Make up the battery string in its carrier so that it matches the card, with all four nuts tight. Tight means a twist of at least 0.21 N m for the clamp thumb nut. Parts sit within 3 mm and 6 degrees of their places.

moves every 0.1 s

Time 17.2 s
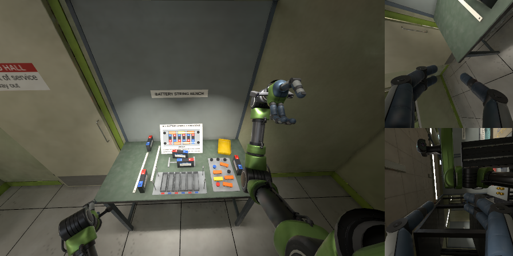C537 R570544331481484403495599485054t500464646i512535647m488535647e567629323 L377685320449556565535583456043t500531645i512470647m488470647e450666226 E491537

R544509564445508511500t500513498i500490499m500490499
R547515564447508512500t500502500i500498500m500498500
R549522561450508514500t500513497i500489498m500489498
R547526555454507514500t500499501i500499501m500499501
R532520536469504510500t500508498i500494499m500494499
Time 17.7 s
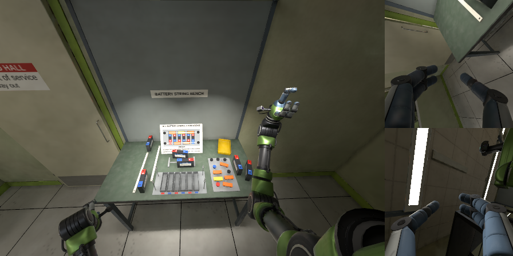C537 R592551360482418446472557422039t500472644i512528646m488528646e572646305 L376685320449556565535583456043t500531645i512470647m488470647e449666226 E491537

R514509516t500496502i500502501m500502501
Rt500496501
Ri500503501m500503501
R498498498500500500500
R502501501498501501500i500501500m500501500
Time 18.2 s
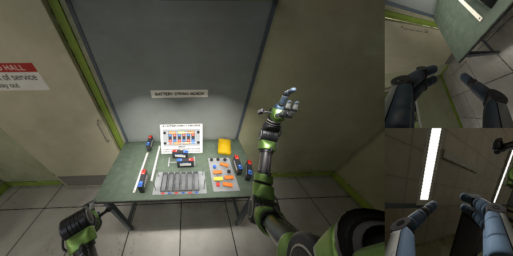C537 R594553363484413453471550419043t500469645i512529647m488529647e572648301 L377685320449556565535583456043t500531645i512470647m488470647e450666226 E491537

R517515515486502505500
R534531531472504510500
R546546539463506514500
R549553538461506516500
R548559533462506516500
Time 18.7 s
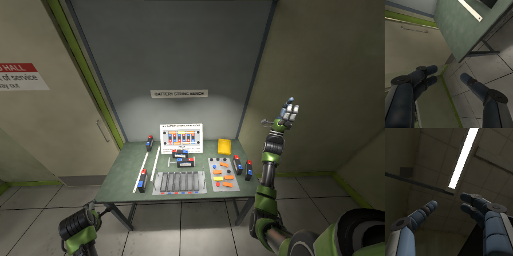C537 R611569378499400496460504409044t500469645i512530647m488530647e572654291 L376685320449556565535583456043t500531645i512470647m488470647e449666226 E491537

R545563528463506517500
R542568521464506517500
R539571514465505518500
R537573506466505518500
R535575499467505519500
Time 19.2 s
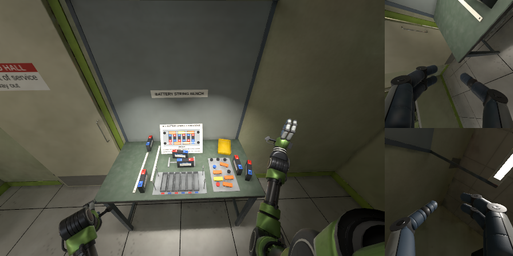C537 R628598387523413543459451423044t500469645i512530647m488530647e568661276 L376685320449556565535583456043t500531645i512470647m488470647e450666227 E491537

R531577491467506519500
R527577485467505519500
R520577478468505519500
R515576472469505520500
R509574464470505520500
